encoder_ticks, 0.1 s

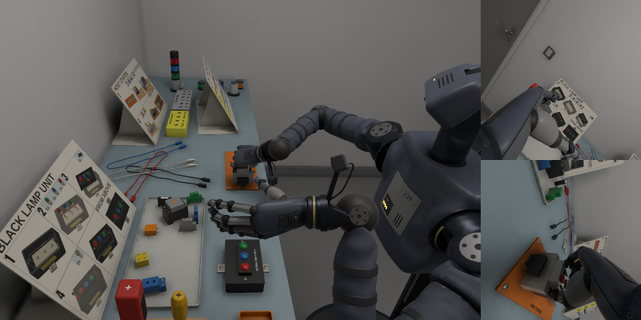R joints 56 70 -66 127 22 -96 37, 481 -408 65, 1 -68 -73, 100 -1 2, 24, tips 11 20 124, 14 73 125, 6 45 63, -10 43 56, -22 42 51. L joints 53 28 -23 137 21 -92 121, 530 114 349, 63 -76 -17, -76 -64 4, 96, tips 15 12 123, 21 -106 124, 4 -106 125, -13 -107 122, -28 -104 102. Torso joints 601. Base. Camera 566 624 753, -6 -84 -54, -100 4 5
2689,2845,1300,3497,2298,955,2470,24,11,20,124,14,73,125,6,45,63,-10,43,56,-22,42,51,2645,2361,1786,3601,2291,1004,3419,96,15,12,123,21,-106,124,4,-106,125,-13,-107,122,-28,-104,102,601,0,0,2048

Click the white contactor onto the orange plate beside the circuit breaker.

2694,2850,1306,3496,2321,958,2455,9,17,58,110,21,35,110,7,44,63,-10,43,56,-21,41,52,2649,2360,1785,3599,2292,1003,3419,96,15,12,123,21,-106,124,4,-106,125,-13,-107,122,-28,-104,102,600,0,0,2048
